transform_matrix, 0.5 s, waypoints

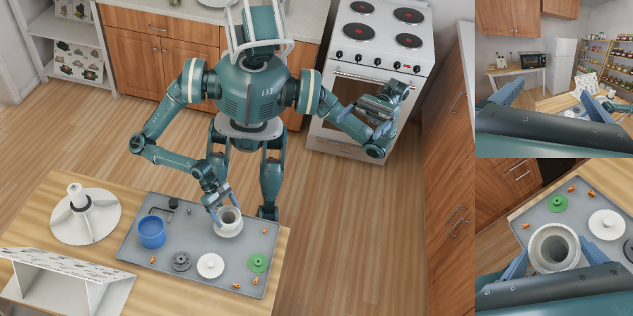R 429 -32 111, 36 52 -78, 82 -57 0, 91. L 376 329 578, 78 -62 -7, -62 -76 -17, 110. Base. Camera 1250 37 1394, -65 -4 -76, -11 99 4
right matrix: 0.442 0.824 0.355 0.429 0.642 -0.567 0.517 -0.032 0.627 0.000 -0.779 0.111; gripper: 0.091
left matrix: -0.051 -0.623 0.781 0.376 -0.176 -0.764 -0.621 0.329 0.983 -0.169 -0.070 0.578; gripper: 0.110
base: 0.000 0.000 0.000

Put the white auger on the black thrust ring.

right matrix: 0.693 0.463 0.552 0.479 0.359 -0.886 0.292 -0.183 0.625 -0.004 -0.781 0.215; gripper: 0.083
left matrix: -0.052 -0.623 0.781 0.376 -0.176 -0.764 -0.621 0.329 0.983 -0.169 -0.070 0.578
